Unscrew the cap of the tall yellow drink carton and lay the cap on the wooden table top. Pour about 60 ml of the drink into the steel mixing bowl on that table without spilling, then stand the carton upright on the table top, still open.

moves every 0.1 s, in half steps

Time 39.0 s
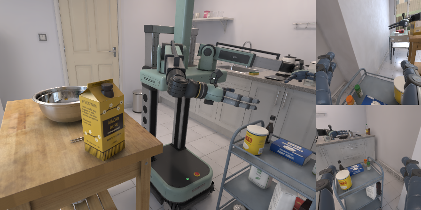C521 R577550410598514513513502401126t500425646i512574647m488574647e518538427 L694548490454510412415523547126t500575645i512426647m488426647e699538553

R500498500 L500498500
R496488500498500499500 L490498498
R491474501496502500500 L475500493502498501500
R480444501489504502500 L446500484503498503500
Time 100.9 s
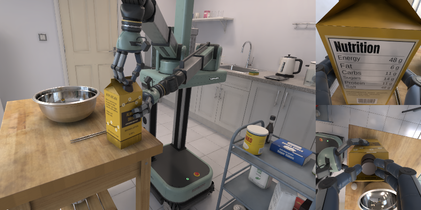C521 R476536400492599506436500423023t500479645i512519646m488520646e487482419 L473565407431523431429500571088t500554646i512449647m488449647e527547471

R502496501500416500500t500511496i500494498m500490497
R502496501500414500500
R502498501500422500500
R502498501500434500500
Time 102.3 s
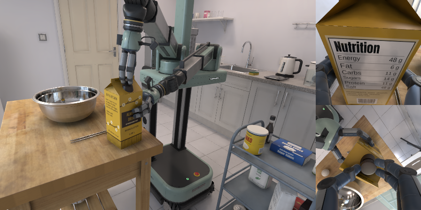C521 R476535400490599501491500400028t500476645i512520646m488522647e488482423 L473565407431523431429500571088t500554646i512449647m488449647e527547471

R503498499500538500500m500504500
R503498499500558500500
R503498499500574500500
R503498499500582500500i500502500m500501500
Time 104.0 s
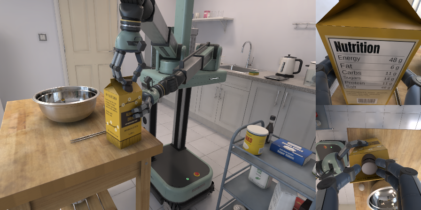C521 R476535400494599508421500438028t500477645i512522646m488523647e486482418 L473565407431523431429500571088t500554646i512449647m488449647e527547471

R504498500500480500500t500504500m500500499
R504498501500464500500t500503499i500497499m500496499
R504498501500444500500t500509497i500493497m500491497
R504498501500428500500t500510496i500491497m500489497
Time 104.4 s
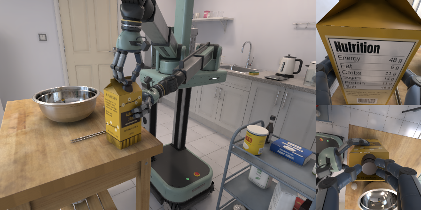C521 R476535400492599507436500423025t500479645i512520646m488522646e487482419 L473565407431523431429500570088t500554646i512449647m488449647e527547471

R504498501500416500500t500511496i500491497m500489497
R503498503500414500500
R501498503500420500500
R502496501500434500500
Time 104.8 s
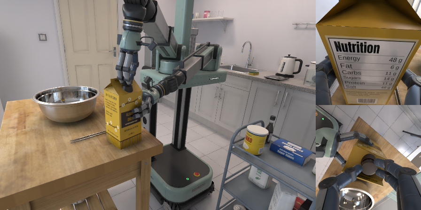C521 R476535400490599502478500402024t500479645i512519646m488521646e488482422 L473565407431523431429500570088t500554646i512449647m488449647e527547471

R502498501500456500500
hold
hold
hold
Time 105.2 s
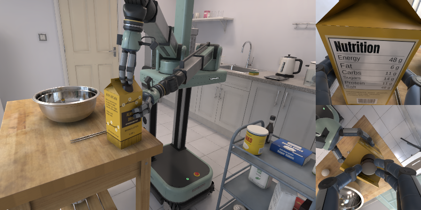C521 R476535400490599501492500400024t500479645i512519646m488521646e488482423 L473565407431523431429500571088t500554646i512449647m488449647e527547471

Rt500513496i500491498m500489497
Rt500514495i500490497m500488496
Rt500507498i500495499m500494499
Rt500500499i500501500m500501500
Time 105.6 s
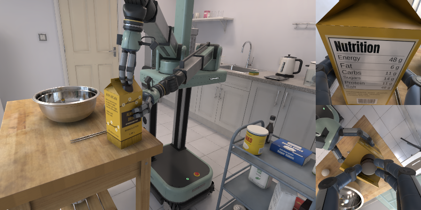C521 R476535400490599501492500400024t500478645i512519646m488521647e488482423 L473565407431523431429500571088t500554646i512449647m488449647e527547471

Rt500498500i500503500m500503500
Rt500496500i500505500m500505500
R501498498500510500500
R503498499500528500500
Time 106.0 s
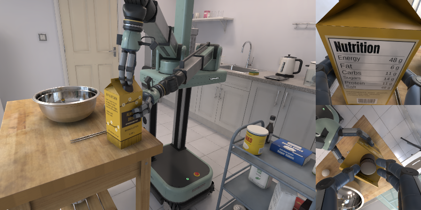C521 R476535400490599501489500401033t500474645i512523646m488525647e488482423 L473565407431523431429500571088t500554646i512449647m488449647e527547471

R503498499500550500500i500502500
R503498499500568500500t500499500i500502500m500501500
R503498499499580502500i500502500
R503498499499584502500t500499500i500502500
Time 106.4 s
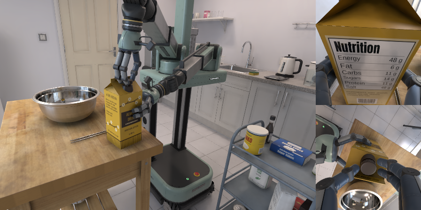C521 R476535400491599505453500411035t500473645i512525646m488526647e488482421 L473565408431523431429500571088t500554646i512449647m488449647e527547471

R503498499500582500500
R503498499500574500500
R501498498500556500500
R503498499
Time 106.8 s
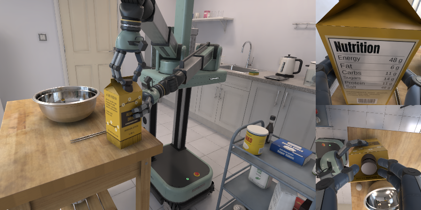C521 R476535400493599508423500436036t500473645i512526646m488526647e487482418 L473565408431523431429500571088t500554646i512449647m488449647e527547471

hold
hold
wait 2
Rt500504500i500496500m500495500
hold
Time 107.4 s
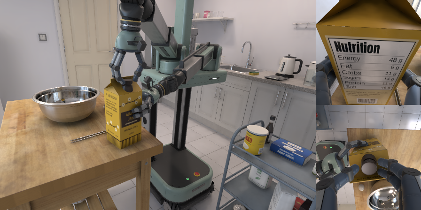C521 R476535400494599508421500438035t500474645i512526646m488525647e486482418 L473565408431523431429500571088t500554646i512449647m488449647e527547471

R502498501500498500500t500504500i500496500m500495500
R502498501500496500500t500504500i500496500m500495500
R504498501500482500500t500504500i500496500m500500499
R504498501500464500500t500501500i500499500m500497499
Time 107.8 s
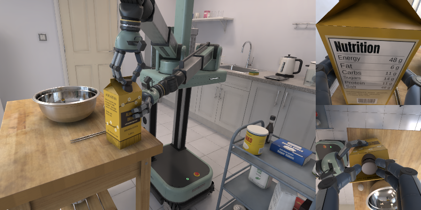C521 R476535400493599508423500436027t500478645i512521646m488522647e486482418 L473565407431523431429500571088t500554646i512449647m488449647e527547471

R504498501500442500500t500506498i500496499m500492498
R504498501500426500500t500510496i500492497m500488497
R504498501500416500500m500490497
R504498501500414500500t500511496i500491497m500489497
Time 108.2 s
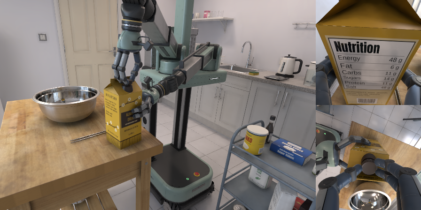C521 R476535400491600505451500413024t500479645i512520646m488521647e488482420 L473565407431523431429500570088t500554646i512449647m488449647e527547471

R504496501500422500500i500492498
R502496501500434500500
R502498501499456502500
hold
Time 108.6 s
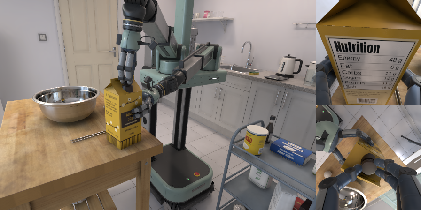C521 R476535400490600501489500401024t500479645i512520646m488521647e488482423 L473565407431523431429500570088t500554646i512449647m488449647e527547471

hold
hold
hold
Rt500508498i500494499m500492498
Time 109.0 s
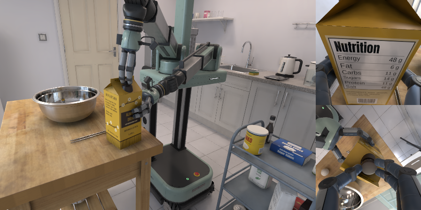C521 R475535400489599500492500400024t500479645i512520646m488521647e489482423 L473565407431523431429500570088t500554646i512449647m488449647e527547471

Rt500503499i500498499m500497499
Rt500499500i500501500m500501500
R504498500500504500500t500497500i500503500m500503500
R504498500500520500500t500496500i500505500m500504500
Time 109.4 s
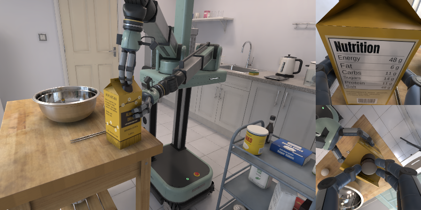C521 R476535400489599500492500400028t500477645i512521646m488523647e489482423 L473565407431523431429500570088t500554646i512449647m488449647e527547471

R503498499500538500500i500504500
R503498499500560500500m500503500 Lt500464496i500529497m500529497
R503498499500574500500t500499500i500502500
R503498499500582500500t500499500
